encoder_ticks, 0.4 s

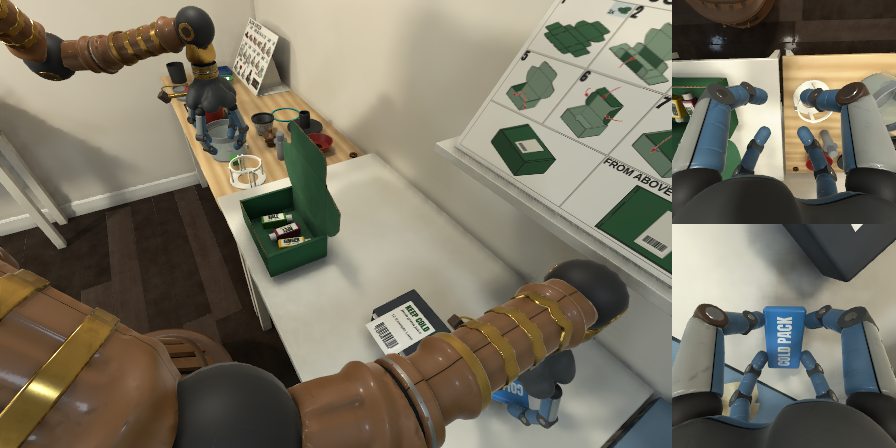R joints 50 46 -62 60 39 -87 1, 741 -499 53, 0 0 -100, 100 -1 0, 75, tips 0 -48 178, 48 2 177, 3 46 177, -47 -3 177. L joints 87 46 -103 127 47 -106 -6, 475 322 177, 0 0 -100, -71 70 0, 70, tips 0 45 179, 45 0 179, 0 -45 179, -44 0 179. Torso joints 511. Base. Camera 367 -547 651, 36 62 -70, 88 -47 3
2613,2571,1348,2731,2493,1063,2058,75,0,-48,178,48,2,177,3,46,177,-47,-3,177,3034,2573,872,3492,2582,837,1985,70,0,45,179,45,0,179,0,-45,179,-44,0,179,511,0,0,2048

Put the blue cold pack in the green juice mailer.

2614,2573,1349,2736,2495,1054,2059,59,0,-37,174,33,-12,172,-8,34,173,-34,7,173,3034,2573,872,3492,2582,838,1985,70,0,45,179,45,1,178,0,-44,178,-45,1,178,511,0,0,2048
